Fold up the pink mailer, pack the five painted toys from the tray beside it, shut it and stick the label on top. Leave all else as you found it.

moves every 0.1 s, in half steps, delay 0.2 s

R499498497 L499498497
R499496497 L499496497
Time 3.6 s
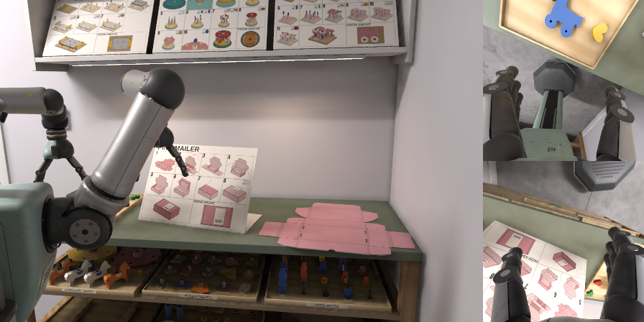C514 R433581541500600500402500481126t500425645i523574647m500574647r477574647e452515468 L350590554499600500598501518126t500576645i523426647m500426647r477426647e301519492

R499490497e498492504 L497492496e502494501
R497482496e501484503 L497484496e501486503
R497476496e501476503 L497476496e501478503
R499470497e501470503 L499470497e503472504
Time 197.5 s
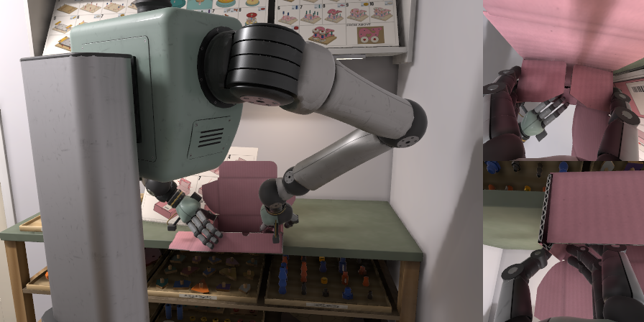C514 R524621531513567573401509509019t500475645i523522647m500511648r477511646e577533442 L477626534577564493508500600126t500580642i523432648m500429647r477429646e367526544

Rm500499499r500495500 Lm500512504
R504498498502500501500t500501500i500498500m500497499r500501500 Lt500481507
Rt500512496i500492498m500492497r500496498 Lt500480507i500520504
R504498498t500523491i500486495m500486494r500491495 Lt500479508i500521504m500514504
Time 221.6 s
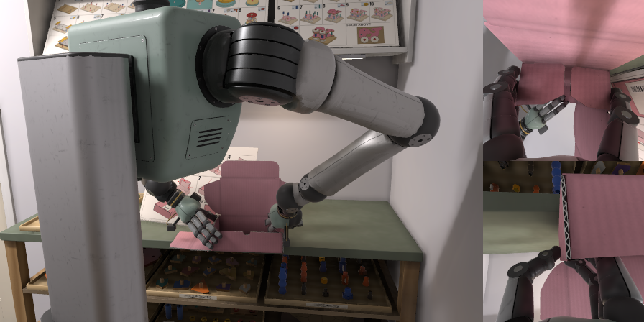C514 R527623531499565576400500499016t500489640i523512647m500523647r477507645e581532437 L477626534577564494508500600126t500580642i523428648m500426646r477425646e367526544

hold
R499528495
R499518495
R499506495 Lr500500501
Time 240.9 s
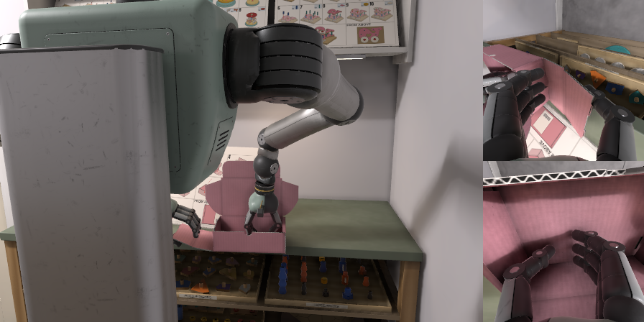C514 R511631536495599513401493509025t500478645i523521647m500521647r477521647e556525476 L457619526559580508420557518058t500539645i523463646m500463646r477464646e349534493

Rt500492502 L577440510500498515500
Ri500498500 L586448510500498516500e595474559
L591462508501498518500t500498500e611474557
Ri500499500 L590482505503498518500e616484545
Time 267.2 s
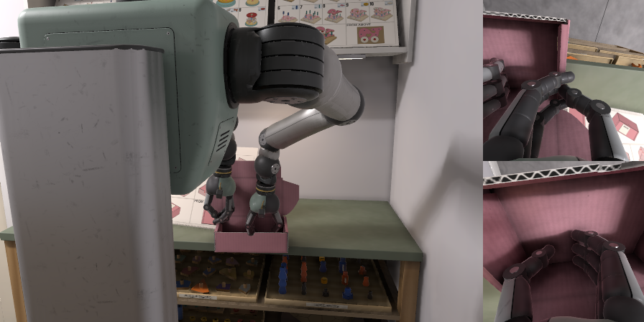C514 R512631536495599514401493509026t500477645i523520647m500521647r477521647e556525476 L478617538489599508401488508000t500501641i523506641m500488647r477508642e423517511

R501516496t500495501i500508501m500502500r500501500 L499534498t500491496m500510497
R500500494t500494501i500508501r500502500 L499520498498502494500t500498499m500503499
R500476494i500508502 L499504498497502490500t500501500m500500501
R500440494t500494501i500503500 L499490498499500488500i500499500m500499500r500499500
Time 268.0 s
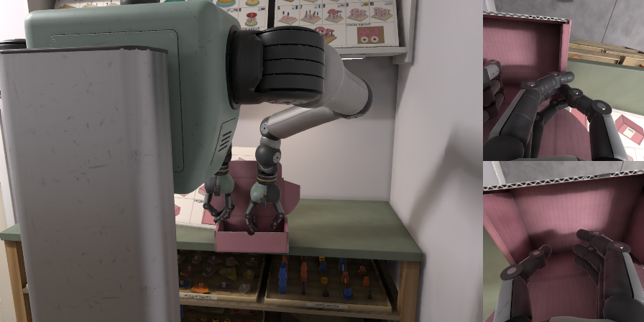C514 R513618535494599513401493508032t500473646i523527647m500522647r477523647e564517473 L478614539498600508400497509000t500502641i523505641m500487647r477506641e413516513

R499472465498454494500 L497498497502500493500t500516503i500480504m500491500r500479504
R500482461498448492500 L498500499501500496500t500516502i500482503m500490500r500481503
R497484459500448494500 Li500488502m500493500
R499482457500448494500 Li500493501m500497500r500493501
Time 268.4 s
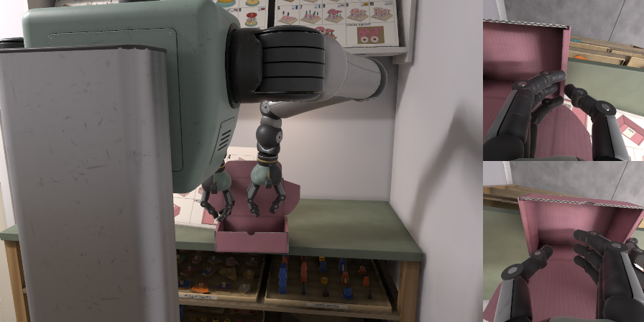C514 R513606527494599512402496482030t500475645i523524647m500523647r477523647e568509471 L478613537504599510401503510017t500515644i523488645m500480647r477488645e408515514

R500482452500450494500 Lm500501500
R499482449500448492500e512474492 Lr500498500
R499484442498448492500 Lm500503500
R501482434498450494500
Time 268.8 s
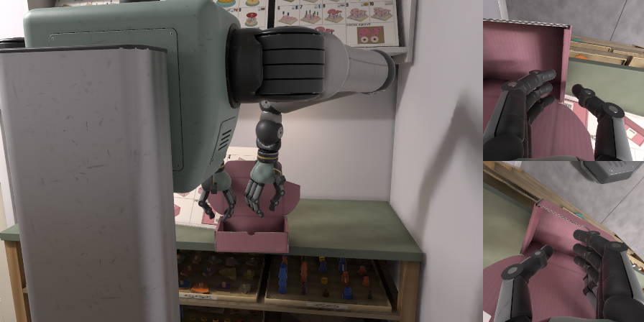C514 R513602516495599510420502441030t500475645i523523647m500523647r477523647e571504468 L478613537504599510401503510029t500523645i523479647m500476647r477479647e408516514

R502482423500450494500
R502482415500448494500
R502482415500448494500
R502482417498448494500e519484478
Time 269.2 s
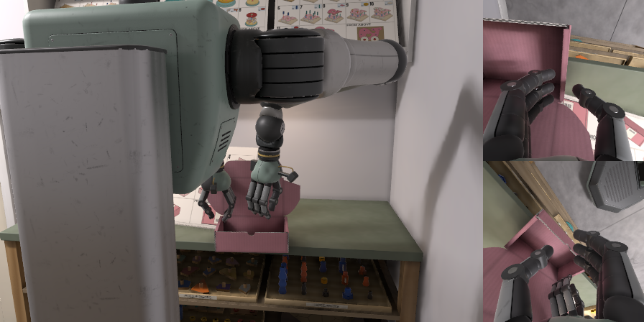C514 R513598500497600509448506415030t500475645i523523647m500523647r477523647e577501463 L478613538504599510401503510027t500523644i523479647m500478647r477478647e408516514

R502486429498454494500e512474484
R500492461499476496500e503480495
hold
hold
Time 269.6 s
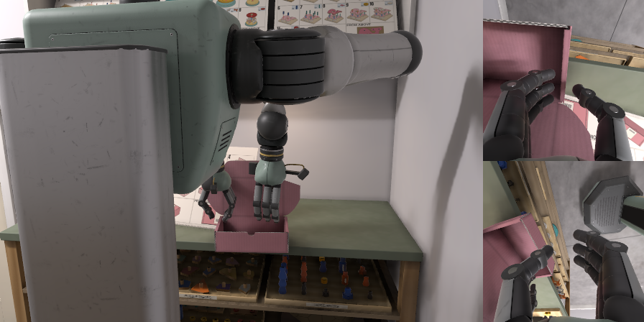C514 R514595486498600508477507403030t500475645i523523647m500523647r477523647e580496459 L478613537504599510401503510027t500523644i523479647m500478647r477478647e408516514

hold
R499498498500500500500
R497498497
L497498497
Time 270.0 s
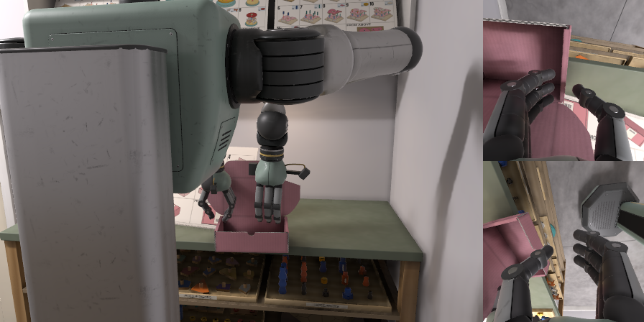C514 R514595486498600507477507403030t500475645i523523647m500523647r477523647e580496459 L478613538504599510401503510027t500523644i523479647m500478647r477478647e408516514

L495498495
hold
L498498499
hold
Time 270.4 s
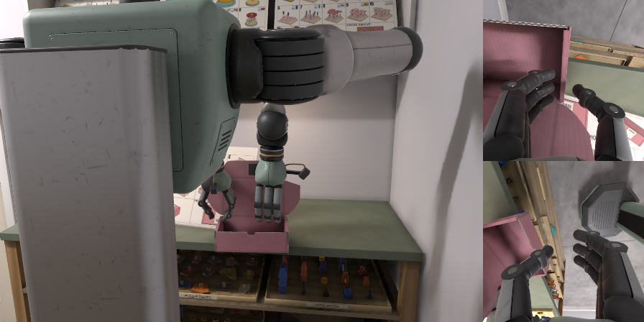C514 R514595486498600508477507403030t500475645i523523647m500523647r477523647e580496459 L478613537504599510401503510027t500523644i523479647m500478647r477478647e408516514

hold
L499516496t500497500i500504500m500504500r500504500
L498536494t500496500i500505500m500505500r500505500
L498544494i500505500m500505500r500505500
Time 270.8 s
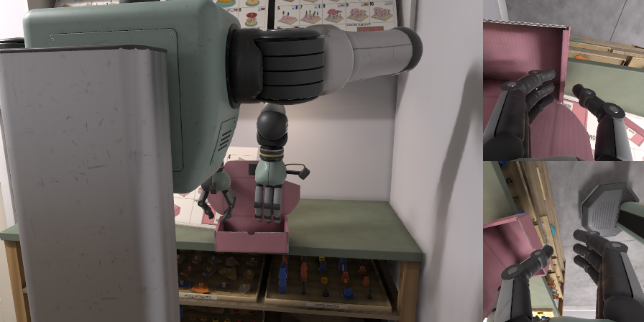C514 R514595486498600508477507403030t500475645i523523647m500523647r477523647e580496459 L478614537504599510401503510026t500523644i523479647m500479647r477479647e408516514

L497542497t500496501i500505500m500505500r500505500e509518495
L499524496t500496501i500505500m500505500r500505500
L499506496t500496500i500505500m500505500r500505500
Lt500495500i500505500m500505500r500505500
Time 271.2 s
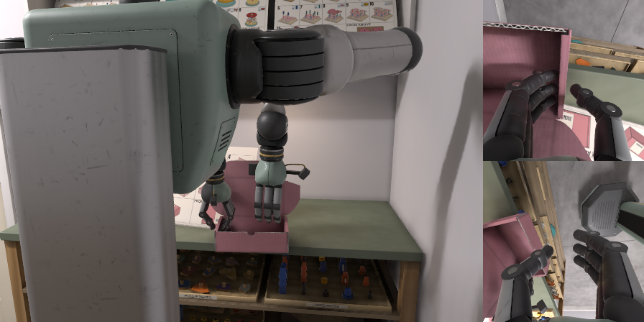C514 R514595486498600507477507403030t500475645i523523647m500523647r477523647e580496459 L478622537504599510401503510016t500518645i523485647m500485647r477485647e410520513

Lt500494500i500506500m500505500r500506500
L498498499500498500500i500506500m500506500r500506500
Lt500500499i500501500m500506500r500503500
Lt500489495i500506497m500506497r500506497
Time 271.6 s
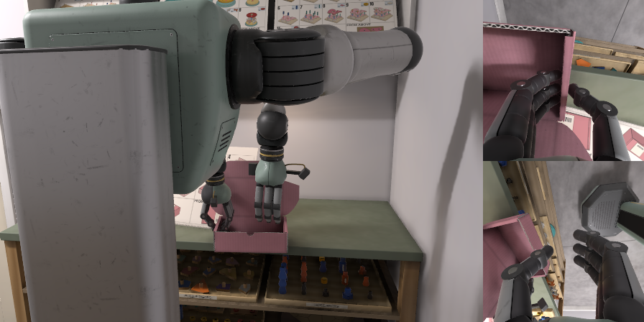C514 R514595486498600508477507403030t500475645i523523647m500523647r477523647e580496459 L478622537504599510400503509007t500514646i523490647m500490647r477490647e410520513

Lt500477488i500511494m500510494r500511494
Lt500469482i500515492m500514492r500515492
Lt500471483i500514493
hold
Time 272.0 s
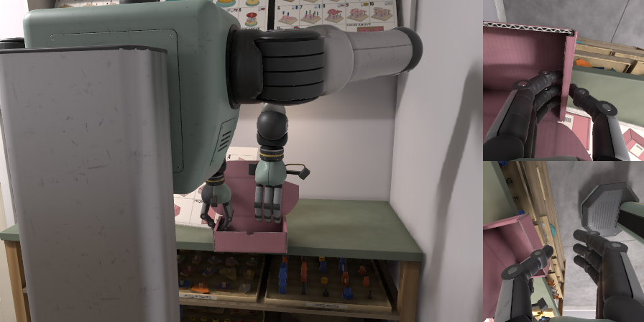C514 R514595486498600507477507403030t500475645i523523647m500523647r477523647e580496459 L478622537504599510400503509004t500513644i523491646m500491646r477491646e410520513

Lr500515493
L496498499500502500500
L478498504500508500500
L459498511500514500500
L450498514500518500500
R498498499 L446498515500518500500
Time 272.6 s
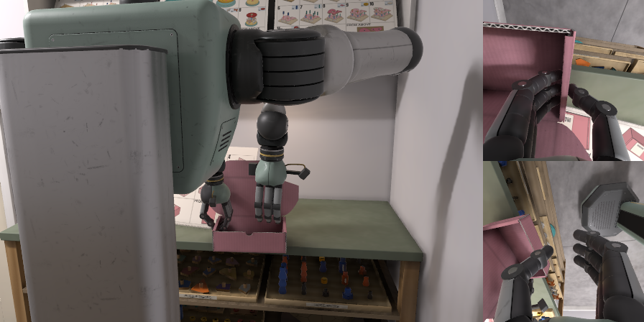C514 R514595486498600507477507403030t500475645i523523647m500523647r477523647e580496459 L475622538504599510401503513003t500512644i523491646m500491646r477491646e406520514

L441498518500516500500
L433498522502512499500
L426498524500512500500
L424498527500510500500
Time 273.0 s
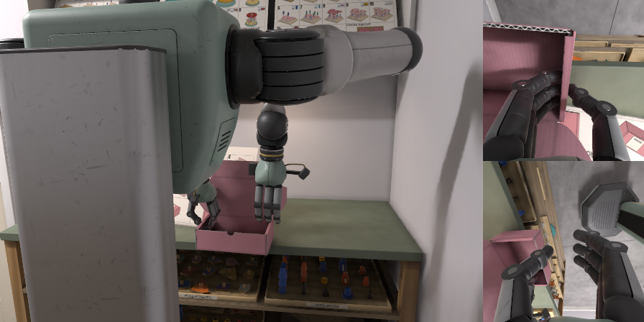C514 R514595486498600507477507403030t500475645i523523647m500523647r477523647e580496459 L463622542505599509403503526003t500512644i523491646m500491646r477491646e394518514

L424498527500510500500e451486495
L424498525500508500500e450484493
L424496527e454490492
L426498524500502500500e456494489
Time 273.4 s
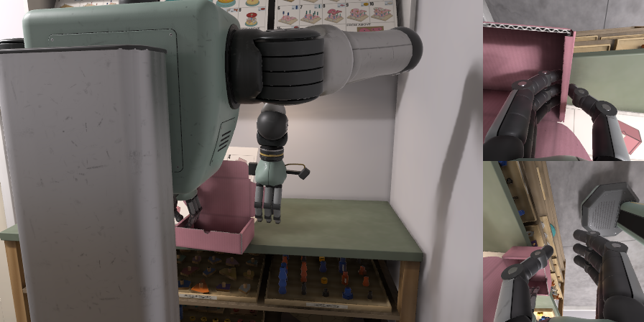C514 R514595486498600508477507403030t500475645i523523647m500523647r477523647e580496459 L447622548506599509406503533003t500512644i523491646m500491646r477491646e382515513

L424498527e460496490
L424500527e464496489
L426498526
L426498526
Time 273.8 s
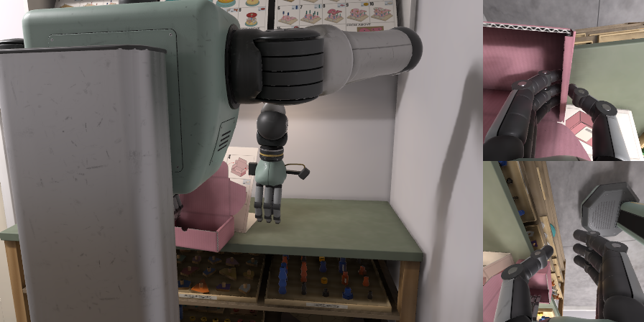C514 R514595486498600507477507403030t500475645i523523647m500523647r477523647e580496459 L431622554507599508406503534003t500512644i523491646m500491646r477491646e371513510

L424498527
L426496526
L426498524
L427500522
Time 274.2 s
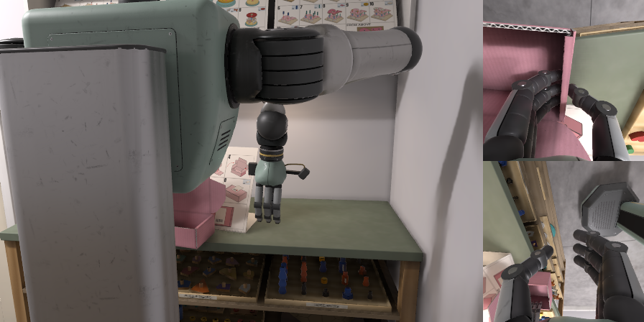C514 R514595486498600507477507403030t500475645i523523647m500523647r477523647e580496459 L414622561507599508406504534003t500512644i523491646m500491646r477491646e364513507

L457500510
L488498501
hold
hold
